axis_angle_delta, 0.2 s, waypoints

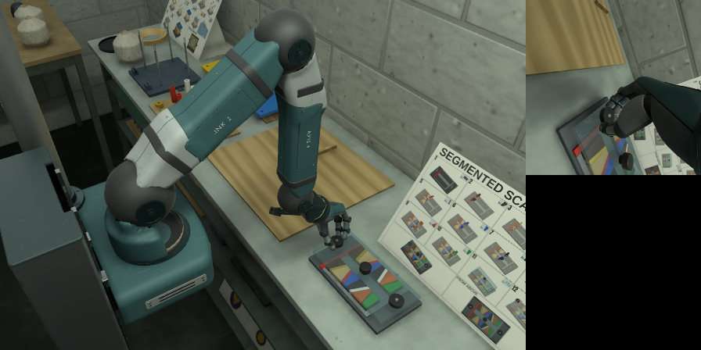R 492 -22 58, 12 -30 -95, 93 36 0, 29, tips 15 23 125, 24 67 126, 7 66 125. Base. Camera -55 -600 939, 38 65 -65, 86 -52 -2

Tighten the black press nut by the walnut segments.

position: -0.1 -0.1 -0.4; rotation: 0.09 0.84 -0.53 0.5; gripper: 1.3; thumb: 0.1 0.3 -0.1; index: 0.0 0.1 -0.1; middle: 0.0 0.2 -0.1
base: 0.0 0.0 0.0
